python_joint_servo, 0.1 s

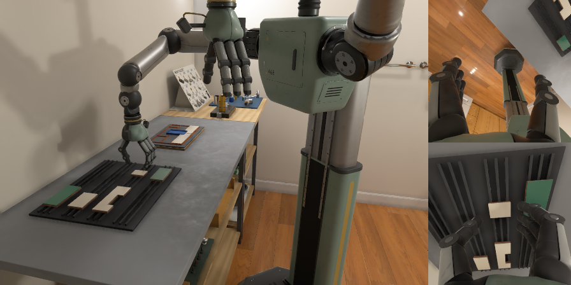R joints 94 41 -114 90 -69 5 -4, 552 -268 70, -3 1 -100, -79 61 3, 64, tips 0 -41 145, 23 40 147, 0 40 147, -23 39 147. L joints 156 33 -129 115 -72 48 -109, 443 201 423, 0 0 -100, 0 -100 0, 126, tips 0 76 145, 23 -74 147, 0 -74 147, -23 -74 147. Torso joints 819. Base. Camera 742 821 537, -39 -85 -35, -91 41 0
right.servo_j([1.645, 0.709, -1.991, 1.564, -1.206, 0.087, -0.061])
right.gripper.move(0.064)
right.move_thumb(0.000, -0.041, 0.145)
right.move_index(0.023, 0.040, 0.147)
right.move_middle(0.000, 0.040, 0.147)
right.move_ring(-0.023, 0.039, 0.147)
left.servo_j([2.718, 0.575, -2.254, 2.005, -1.253, 0.842, -1.906])
left.gripper.move(0.126)
left.move_thumb(0.000, 0.076, 0.145)
left.move_index(0.023, -0.074, 0.147)
left.move_middle(0.000, -0.074, 0.147)
left.move_ring(-0.023, -0.074, 0.147)
torso.move(0.819)
base.move(0.000, 0.000, 0.000)

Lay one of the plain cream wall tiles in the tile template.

right.servo_j([1.637, 0.706, -1.992, 1.558, -1.201, 0.084, -0.062])
right.gripper.move(0.061)
right.move_thumb(0.000, -0.038, 0.145)
right.move_index(0.023, 0.039, 0.147)
right.move_middle(0.000, 0.039, 0.147)
right.move_ring(-0.023, 0.038, 0.147)
